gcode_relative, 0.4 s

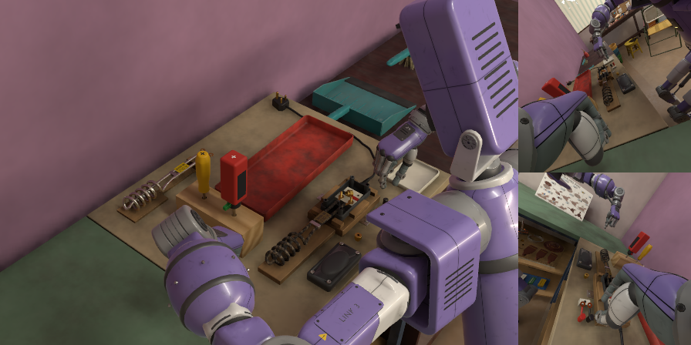R 368 -133 925, -2 16 -99, 20 97 15, 9, tips 15 30 124, 15 64 126, 6 44 74, -10 40 66. L 329 359 982, 0 0 -100, -36 93 0, 0, tips 21 -44 80, 17 -46 124, 6 -44 75, -10 -40 66. Base. Camera -335 856 1926, 58 -50 -64, -64 -77 2

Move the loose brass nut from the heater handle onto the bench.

T1 G91 G1 X0.1 Y0.0 Z8.8 A0.0 B0.0 C0.0 S9.0
